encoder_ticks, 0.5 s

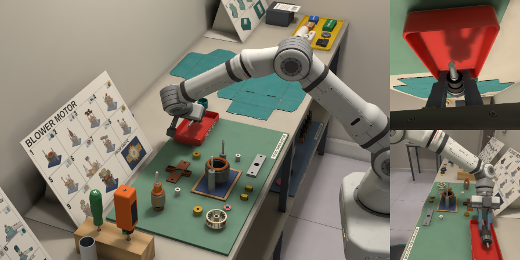R joints 5 43 79 -46 73 -60, 654 -207 73, -17 -68 -71, 97 -25 0, 21. Torso joints 344. Camera 421 1345 1067, 12 -82 -55, -99 -14 0
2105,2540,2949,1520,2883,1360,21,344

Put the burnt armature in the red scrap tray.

2105,2578,2954,1507,2859,1399,0,344
